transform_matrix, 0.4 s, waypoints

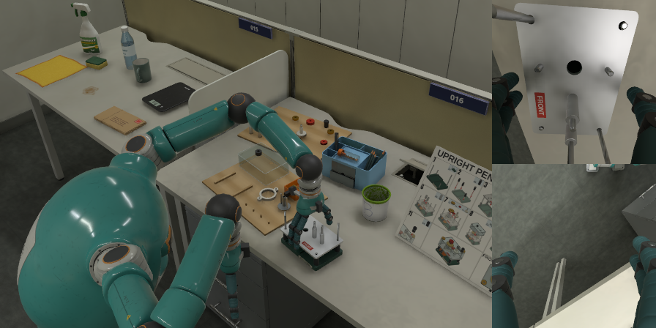R 343 -265 225, 0 0 -100, 0 100 0, 126, tips 0 -75 146, 12 74 147, -12 74 147. L 575 56 70, 3 -2 -100, 83 55 2, 123, tips 0 71 146, 12 -69 146, -12 -69 147. Base. Camera 389 -1113 1196, 1 81 -59, 100 -6 -7
right matrix: -1.000 0.000 0.002 0.343 0.000 1.000 0.000 -0.265 -0.002 0.000 -1.000 0.225; gripper: 0.126; thumb: 0.000 -0.075 0.146; index: 0.012 0.074 0.147; middle: -0.012 0.074 0.147
left matrix: -0.550 0.835 0.030 0.575 0.835 0.551 -0.017 0.056 -0.030 0.016 -0.999 0.070; gripper: 0.123; thumb: 0.000 0.071 0.146; index: 0.012 -0.069 0.146; middle: -0.012 -0.069 0.147
base: 0.000 0.000 0.000

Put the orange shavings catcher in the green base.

right matrix: -1.000 0.000 0.003 0.343 0.000 1.000 0.000 -0.265 -0.003 0.000 -1.000 0.225
left matrix: -0.550 0.835 0.030 0.576 0.835 0.551 -0.017 0.056 -0.031 0.016 -0.999 0.128; thumb: 0.000 0.070 0.146; middle: -0.012 -0.070 0.147
